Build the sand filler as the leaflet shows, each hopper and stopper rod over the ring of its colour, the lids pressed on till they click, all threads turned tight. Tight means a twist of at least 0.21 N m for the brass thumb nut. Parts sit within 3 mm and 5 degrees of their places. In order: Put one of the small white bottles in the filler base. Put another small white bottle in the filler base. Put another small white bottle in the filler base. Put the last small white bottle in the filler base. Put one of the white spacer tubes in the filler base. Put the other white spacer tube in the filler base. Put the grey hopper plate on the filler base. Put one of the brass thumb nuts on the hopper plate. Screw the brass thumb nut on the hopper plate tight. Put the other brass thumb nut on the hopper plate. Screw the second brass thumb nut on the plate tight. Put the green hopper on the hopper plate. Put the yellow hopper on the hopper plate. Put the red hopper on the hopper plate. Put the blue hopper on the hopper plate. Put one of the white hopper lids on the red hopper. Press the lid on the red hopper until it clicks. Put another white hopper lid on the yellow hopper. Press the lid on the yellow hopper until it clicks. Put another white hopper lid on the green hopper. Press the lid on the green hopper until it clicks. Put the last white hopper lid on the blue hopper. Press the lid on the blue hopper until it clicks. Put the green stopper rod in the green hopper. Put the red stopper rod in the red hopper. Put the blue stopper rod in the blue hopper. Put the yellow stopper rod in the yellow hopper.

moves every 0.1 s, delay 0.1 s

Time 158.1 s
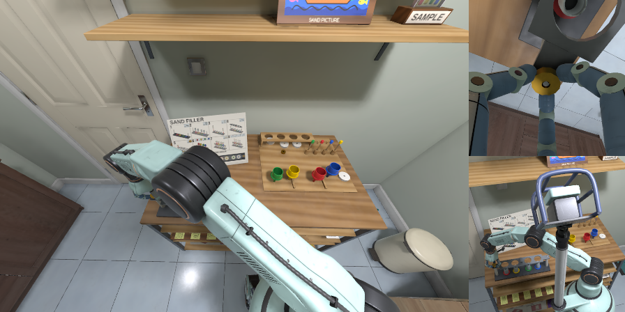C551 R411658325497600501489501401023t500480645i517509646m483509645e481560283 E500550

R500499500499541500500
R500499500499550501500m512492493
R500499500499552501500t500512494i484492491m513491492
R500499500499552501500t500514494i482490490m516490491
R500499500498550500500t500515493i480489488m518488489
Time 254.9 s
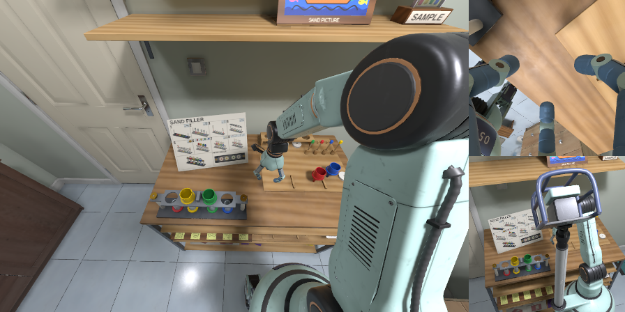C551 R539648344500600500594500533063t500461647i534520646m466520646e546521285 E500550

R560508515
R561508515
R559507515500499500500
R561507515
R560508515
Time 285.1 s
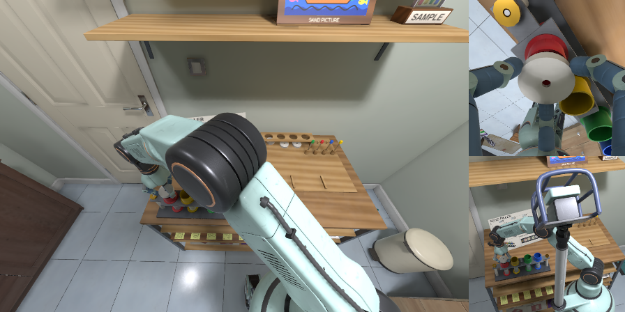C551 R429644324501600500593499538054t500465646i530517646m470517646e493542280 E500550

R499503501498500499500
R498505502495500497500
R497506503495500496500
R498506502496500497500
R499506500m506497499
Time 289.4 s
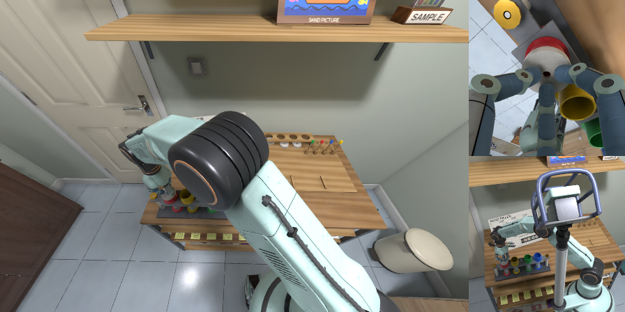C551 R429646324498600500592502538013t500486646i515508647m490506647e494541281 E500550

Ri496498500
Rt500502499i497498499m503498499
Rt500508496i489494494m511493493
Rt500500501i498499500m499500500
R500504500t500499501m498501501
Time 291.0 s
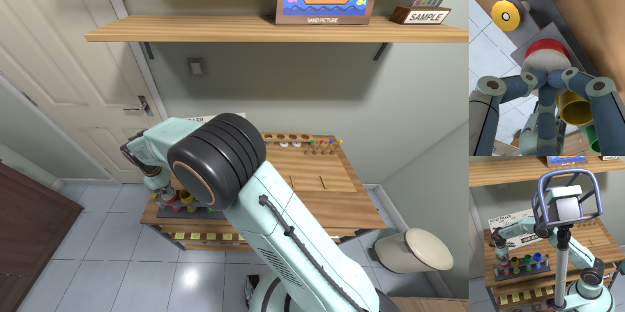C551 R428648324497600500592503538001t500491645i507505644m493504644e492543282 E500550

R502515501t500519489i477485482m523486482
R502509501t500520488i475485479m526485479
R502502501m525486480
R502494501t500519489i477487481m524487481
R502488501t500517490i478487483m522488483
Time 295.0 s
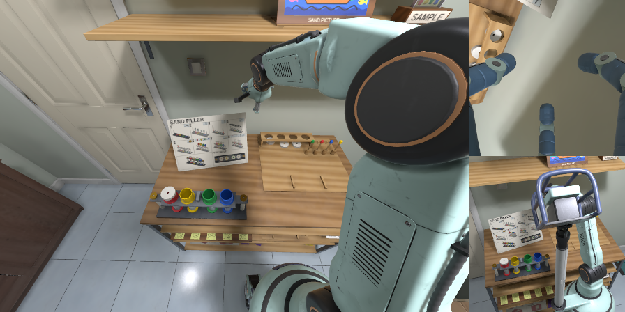C551 R527590404496572570496430572070t500457647i537521646m463521646e545518279 E500550

R528507512507490501500
R528507512507491500500
R529507512506491501500
R529506512506490501500
R529505513507490501500
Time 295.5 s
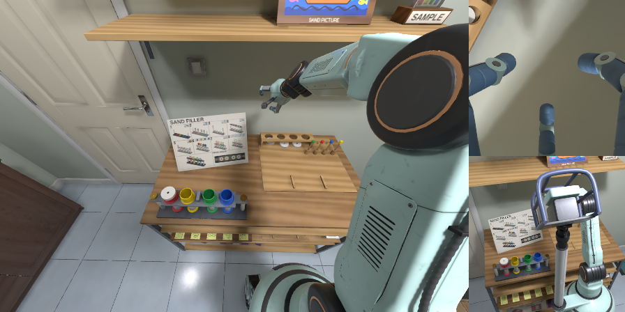C551 R541593410483564575487423563070t500457647i537521646m463521646e551519282 E500550

R528505514507490502500
R535509516508488503500
R545515520511484504500
R543525519510486504500
R531538513506492502500
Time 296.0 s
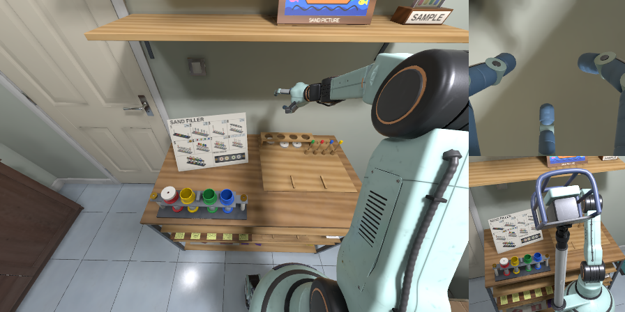C551 R563599419461550577478414545070t500457647i537521646m463522646e568532297 E500550

R515550507503496501500
R504560503
R501565501
R500567500
R500566500
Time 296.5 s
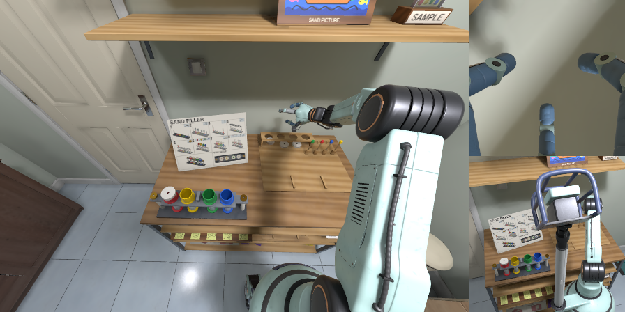C551 R568626422455547576477412541070t500457647i537521646m463522646e574545307 E500550

R499566500
R500563500500501500500
R500560500
R500550500
R500534500
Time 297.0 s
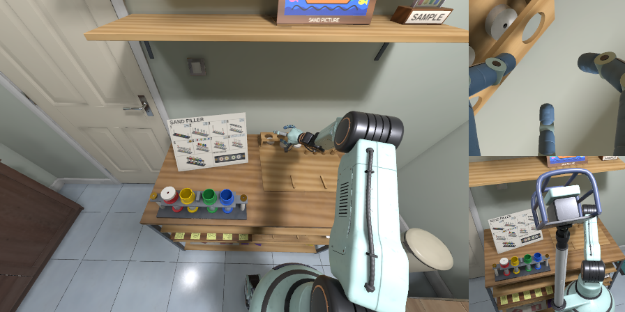C551 R568664422456547576477412541070t500457647i537521646m463521646e577570319 E500550

R500519499
R500508500
hold
hold
hold
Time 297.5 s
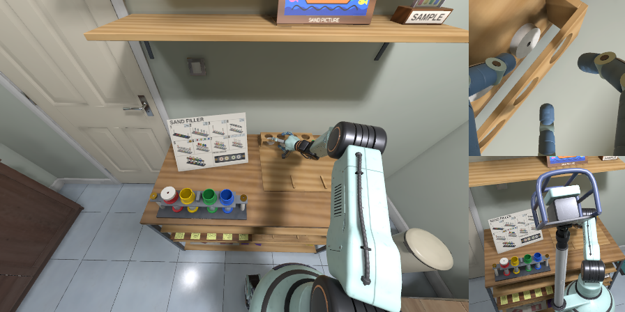C551 R568671422456547577477412541070t500457647i537521646m463521646e578574321 E500550

R501504501500500499500
R500508504
R495508512
R490504519
R487504522
R487503523
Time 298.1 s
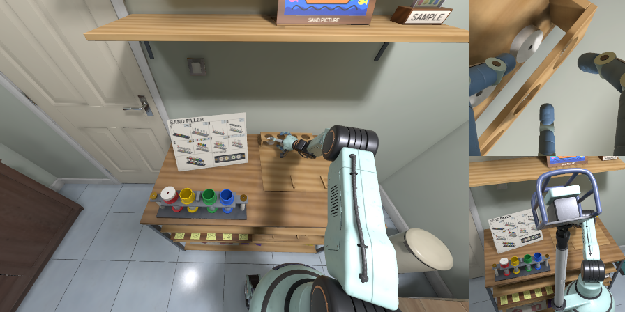C551 R566674427456547576476412541070t500457647i537521646m463521646e576579323 E500550

R488503522
R488504520
R492506514
R496507507
R498505502
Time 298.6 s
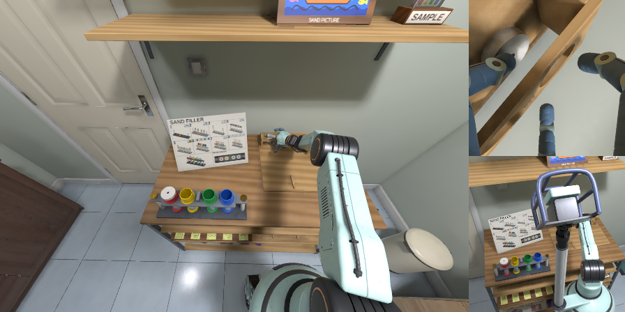C551 R560676437456547576476412541070t500457647i537521646m463522646e572589325 E500550

hold
R500501500
Rt500497500
R500501498t500496500
R502501490
R505501481
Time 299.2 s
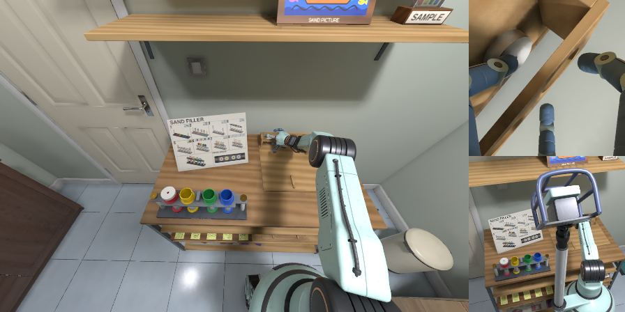C551 R560677437456547577476412541069t500459646i537521646m463522646e572589325 E500550

R507501474t500495501
R507501472t500494501
R507502471
R507502471t500494501
R507502471t500493501
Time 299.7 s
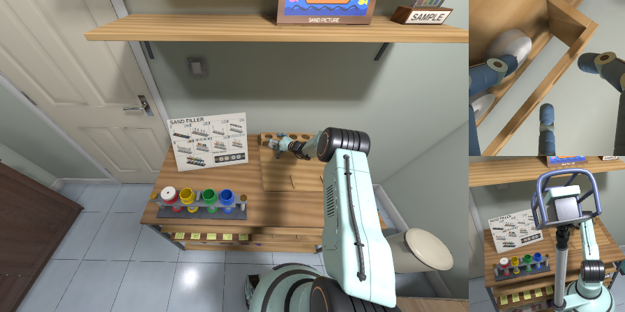C551 R563677425457547577476412541069t500459646i537521646m463521646e575580323 E500550

R507502471t500492501
R507502470500500500500
R506502471t500491501
R506502473
R506502478t500491501
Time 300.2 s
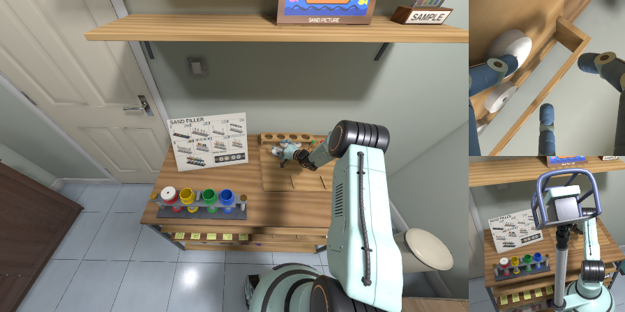C551 R566677410457547577476412540069t500459646i537521646m463522646e578572320 E500550

R503502487t500490501
hold
Rt500490501
hold
R500501499499500500500t500489500
R499496499498500499500
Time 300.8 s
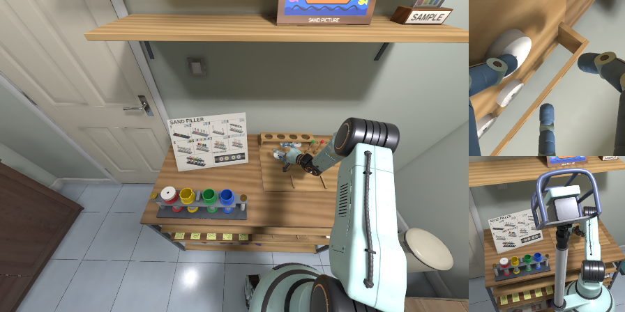C551 R567677404456547577476412540069t500459647i537521646m463521646e580570319 E500550

R495490499495500498500t500496500i499500500m501500500
R484489501487499493500t500508500i492496499m508496499
R475491502480498489500t500523496i479488494m521488494
R474494502479497488500t500533490i466480485m534480485
R477496502480498488500t500497500i506503501m494503501
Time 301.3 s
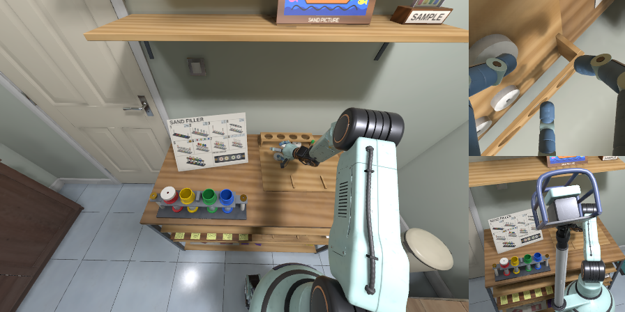C551 R561674404460564566468423555056t500462646i530518645m470518645e573560317 E500550

R480497502482499489500t500486504
R484497502486499492500i522513508
R490498501491499494500m490506502
R496500500t500498500
R499501499498500499500
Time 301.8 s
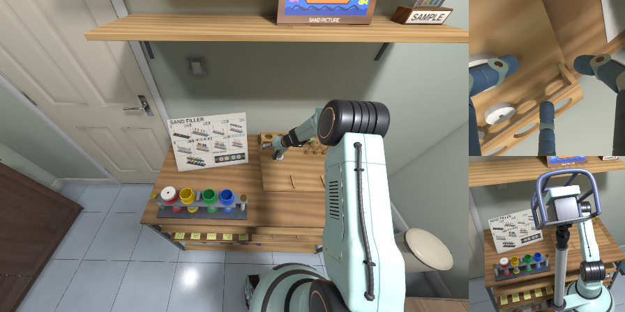C551 R552672404472585545455447572064t500460647i534520647m466520646e562555316 E500550

hold
hold
R500500500
B500499500
B500494500
B500487499
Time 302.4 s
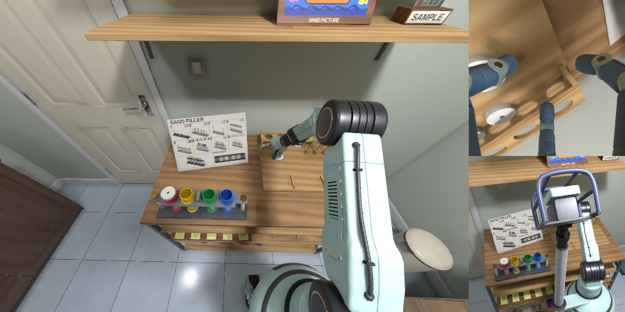C551 R552672404473586543454449573065t500459647i535520647m465520646e561556316 E500550

B500480499
B500475499
B501470499
B501467499
B500467499
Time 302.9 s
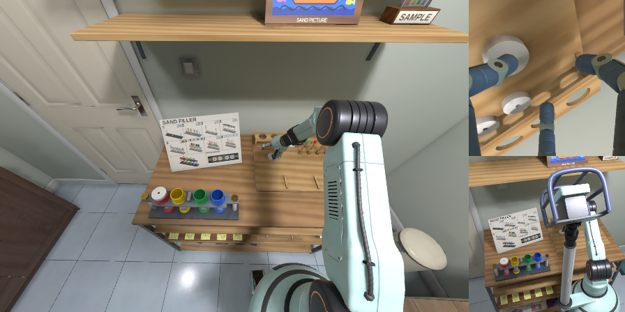C551 R552672404473586543454449573065t500459647i535520647m465520646e561556317 E500550

B500469498
B500472498
B501477499
B501483500
B500491500
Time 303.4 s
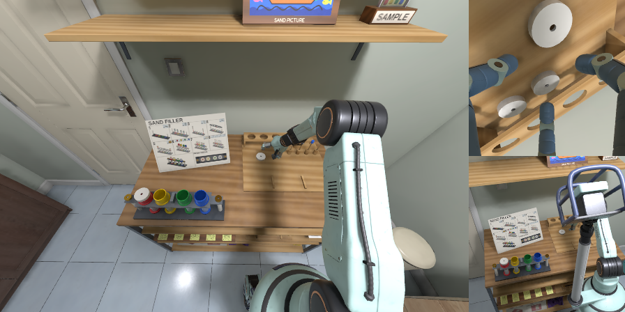C551 R552672404473586543454449573065t500459647i535520647m465520646e561556317 E500550

hold
hold
hold
hold
hold
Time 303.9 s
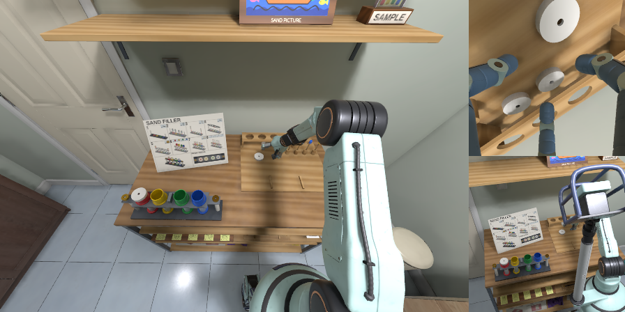C551 R552672404473586543454449573065t500459647i535520647m465520646e561556317 E500550

hold
hold
R495503500496499498500
R489506501491499495500
R482510502486499491500
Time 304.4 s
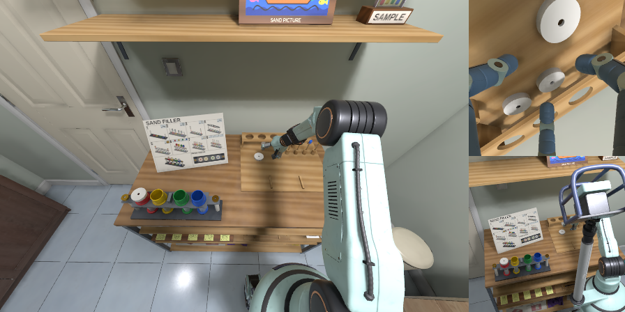C551 R551673404473587541453451573065t500459647i535520647m465520646e560556317 E500550

R478512503482498488500
R477514504480498486500
R478514504480499486500
R483511502484499488500
R488508501489499492500
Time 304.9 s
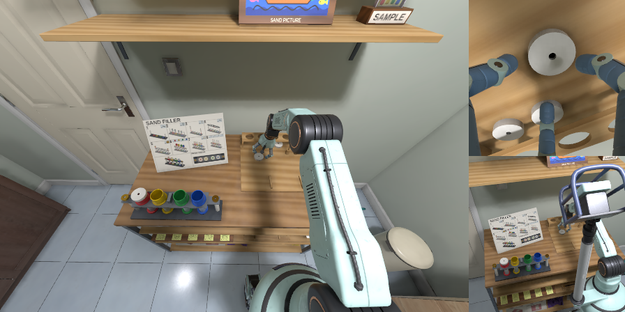C551 R540679405492599510444487582066t500459647i535520647m465520646e548572324 E500550

R493504501495500496500
hold
hold
R500506498500500500500
R500513497
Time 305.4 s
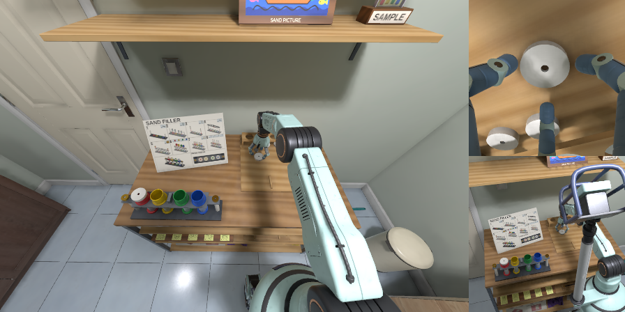C551 R537682405500600500443500582066t500459647i535520647m465520646e544582326 E500550

R500515497
R500512499
R500507500
hold
hold
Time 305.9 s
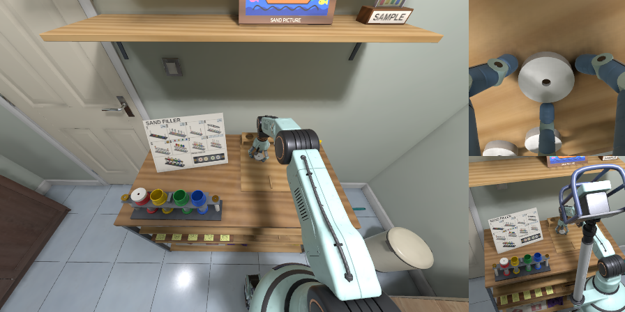C551 R537688404500600500443500582066t500459647i535520647m465520646e544585327 E500550

Rt500506500i495497500m505497500
Rt500501500i498499500m501499500
Rt500505499i493496498m506496499
Rt500505500i495497500m504498500
Rt500505500
Rt500499500i500500501m500500501
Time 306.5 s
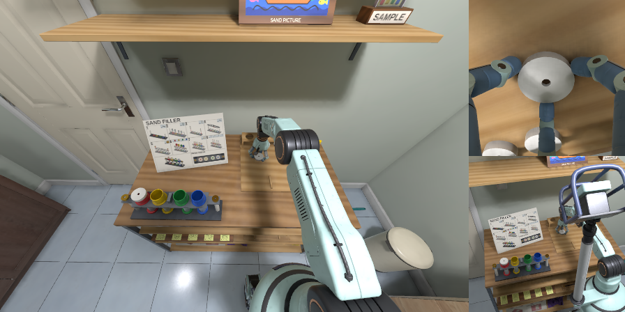C551 R537688404500600500443500582055t500464646i530517646m469518646e544585327 E500550

Rt500502499i495497498m505497499
Rt500504499i493496498m507495498
Rt500507499i493496498m508495498
Rm507496498
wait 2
R498494498500499500500
R494488495
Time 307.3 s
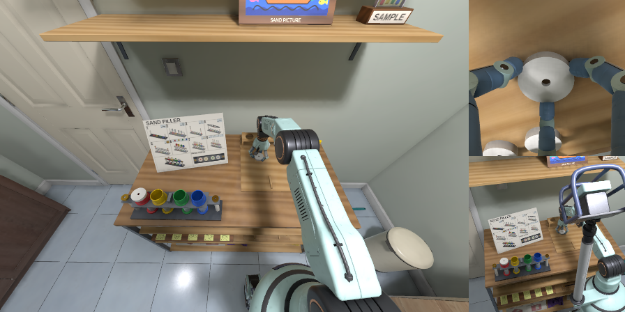C551 R537687404500600500443500582053t500465647i529517646m470517646e544585327 E500550

R484485489500498500500
R472485481500496500500
R462483473500495500500
R454481468499495500500
R451480466499494500500
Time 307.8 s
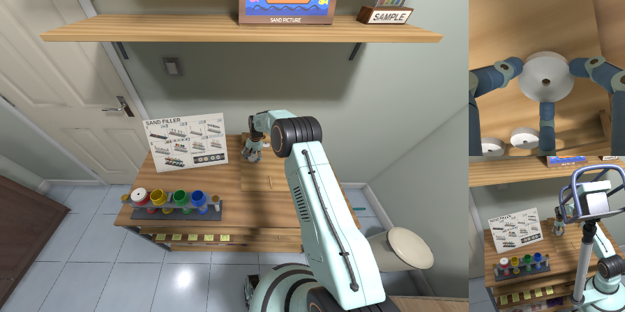C551 R523679394500600501438499578053t500465647i529517646m470517646e538571323 E500550

R451480466499494500500
R450479465500493500500
R450479465500493500500
R451479465499494500500
R451479466499494500500
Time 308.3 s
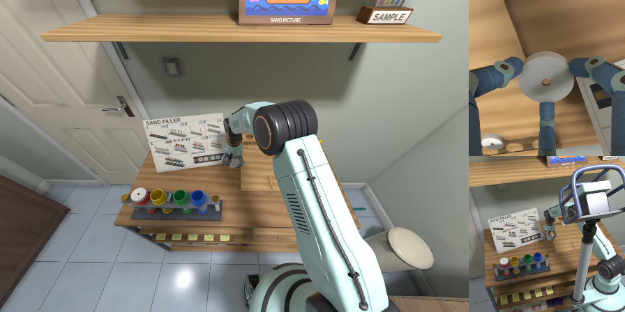C551 R496668376500600501429500570053t500465647i529517646m470517646e524554312 E500550

R450479466499494500500
R451480466499494500500
R450479465499494501500
R451480466499494501500
R451479466500494500500
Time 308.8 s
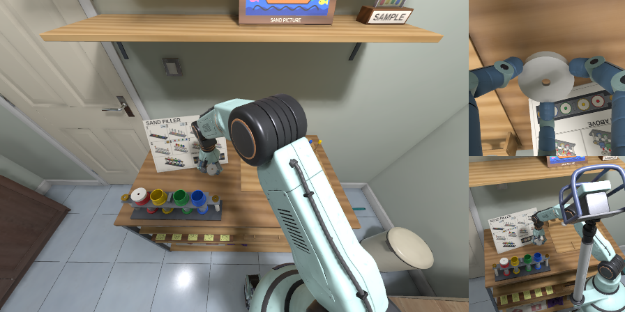C551 R469656357500600500421500562053t500465647i529517646m470517646e512545299 E500550

R450479465500493500500
R451480466499494501500
R450479466499494501500
R451480466500494500500
R451480466500494500500
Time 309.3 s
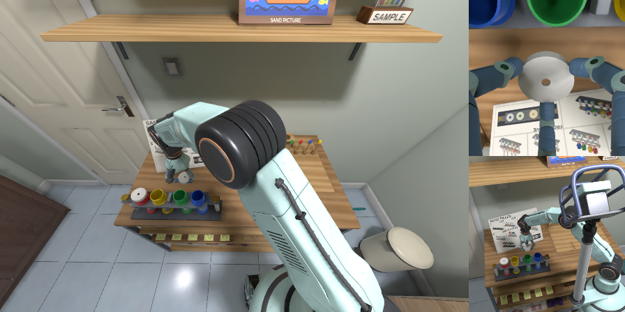C551 R442645338500600500415500552053t500465647i529517646m470517646e501542288 E500550

R453481467499494500500
R458484471499494501500
R466493477500495501500
R477505484500497500500
R488514492
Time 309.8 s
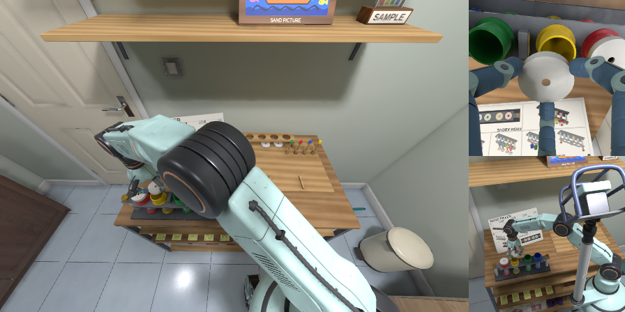C551 R420638323500600500410500543053t500465647i529517646m470517646e490545280 E500550

R495518497
R499513500
R500505500500500501500
hold
hold
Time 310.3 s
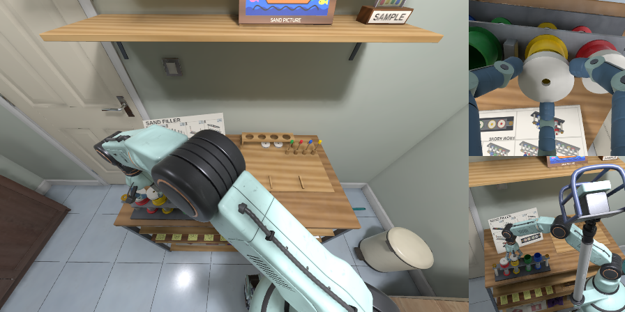C551 R417644321500600500410500543053t500465647i529517646m470517646e487549280 E500550

R500502499503500500500m506495498
R500505498506500500500
R500506497507500500500
R500506497506500500500
R500506499
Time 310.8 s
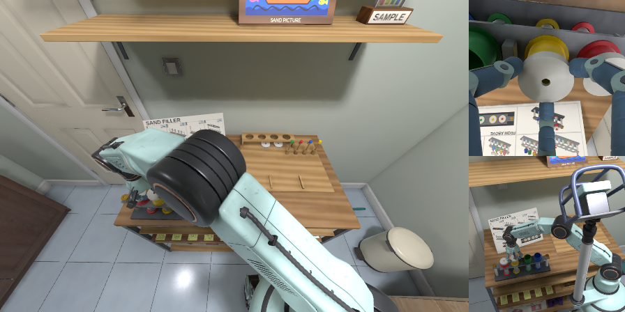C551 R417646321500600508410497543053t500465647i529517646m470517646e487547278 E500550

R500505500
R500504502
R500502503
R500501503496500499500
R500502502492500499500
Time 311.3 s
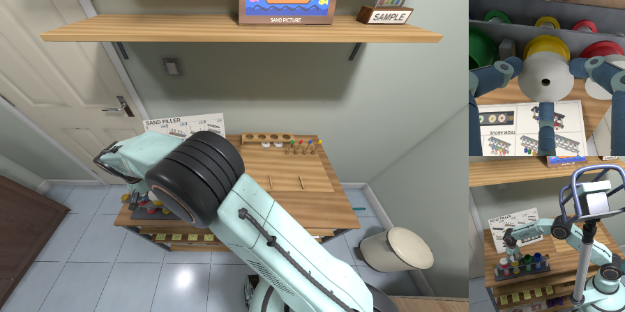C551 R417648321500600509409496542053t500465647i529517646m470517646e486547277 E500550

R500503502493500500500
R500503501495500500500
hold
R500502499
hold
